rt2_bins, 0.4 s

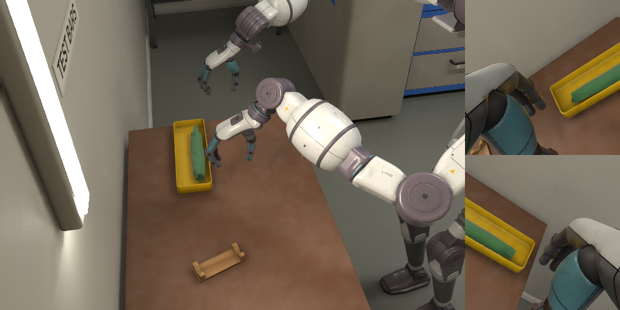R 695 -480 966, 2 0 -100, 98 -19 2, 68, tips 21 14 153, 30 102 155, 6 102 154. L 768 -114 965, 2 0 -100, -98 20 -2, 68, tips 21 -14 153, 30 -102 155, 6 -103 154. Base. Camera 1069 928 1897, -21 -73 -65, -95 31 -4

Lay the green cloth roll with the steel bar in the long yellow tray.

0 117 123 131 128 128 128 105 128 128 128 128 128 128 128 128 128 118 137 131 128 128 128 105 128 128 128 128 128 128 128 128 128 128 128 128
